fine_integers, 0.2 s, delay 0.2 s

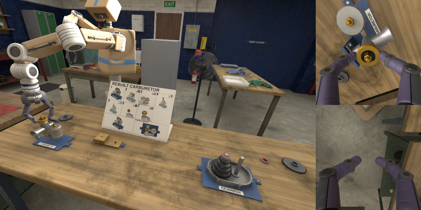R 311 -248 293, 0 0 -100, 67 74 0, 26, tips 0 -22 146, 0 21 147. L 454 444 141, 0 -1 -100, 93 37 0, 37, tips 0 27 146, 0 -27 146. Base. Camera 231 1235 544, -42 -79 -44, -89 45 5
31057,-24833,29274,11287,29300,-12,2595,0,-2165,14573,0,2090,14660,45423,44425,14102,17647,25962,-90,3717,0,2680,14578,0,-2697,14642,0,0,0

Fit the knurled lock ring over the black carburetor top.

31053,-24807,29285,11288,29305,-8,2588,0,-2096,14583,0,2129,14660,45325,44374,13930,27551,15085,-99,2269,0,986,14069,0,-204,13839,1,-10,-5
